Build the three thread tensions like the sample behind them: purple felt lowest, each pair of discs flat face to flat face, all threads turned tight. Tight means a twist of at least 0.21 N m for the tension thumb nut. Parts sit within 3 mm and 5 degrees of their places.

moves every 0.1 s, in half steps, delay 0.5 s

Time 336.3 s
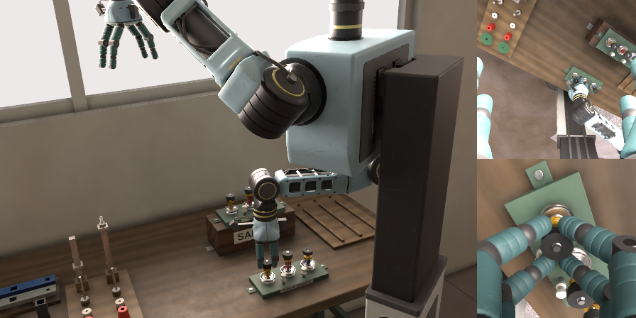C522 R509678501500600500499500600007t519487631i519511631m481512631r481489631e584621516 L431546527500600500559500580112t519566631i519434631m481434631r481566631e467511463

R503498499499474502500
R502498501499444502500
R502500501499406502500
R500500500500374500500
R502500501500354500500e469502587
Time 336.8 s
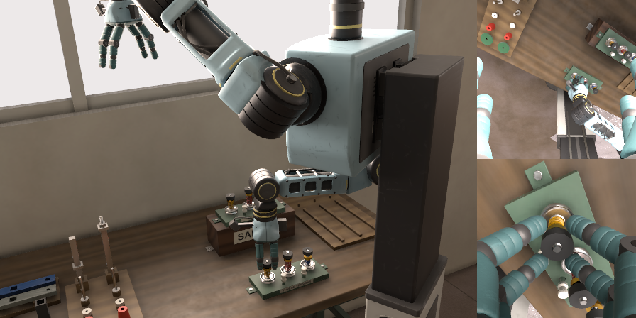C522 R509678501500600500500500600014t519485631i519515631m481515631r481485631e584621516 L431546527500600500559500580112t519566631i519434631m481434631r481566631e467511463

R503500499500344500500
R502500501500342500500
R504500501500340500500
R502500501500340500500
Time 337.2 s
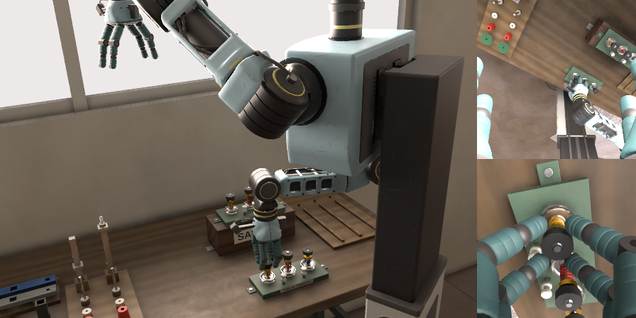C522 R509678501500600500469500595013t519485631i519515631m481515631r481485631e583621519 L431546527500600500559500580112t519566631i519434631m481434631r481566631e467511463

R503500499501338498500
R502498501501338498500
R502500501501340498500
R502498501499340497500
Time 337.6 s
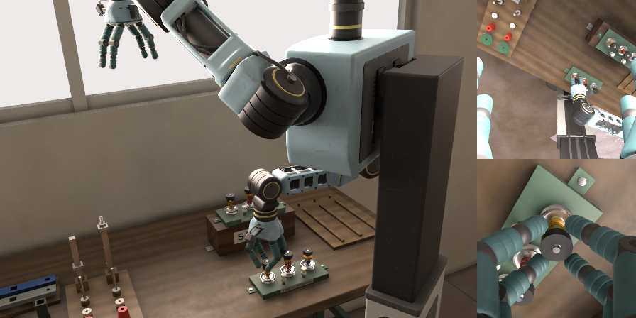C522 R509678501499600500409499542013t519485631i519515631m481515631r481486631e579621532 L431546527500600500559500580112t519566631i519434631m481434631r481566631e467511463

R502500501499340497500
R503500499498340499500
R502500501500340500500
R502500501500340500500
